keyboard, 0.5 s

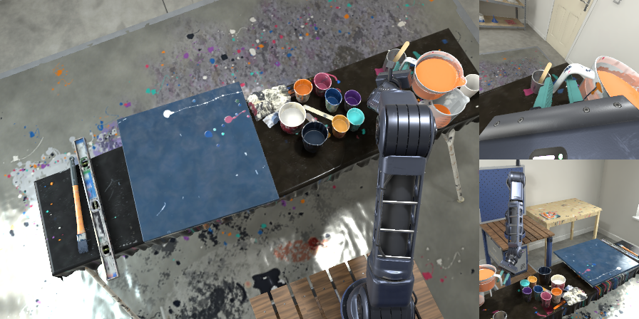R 446 1426 872, 47 35 81, 82 -52 -24, 26. Camera 1655, -9 93 35, 100 10 0

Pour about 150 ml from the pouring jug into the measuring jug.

> d2 f10 s1 k2 l3 x26
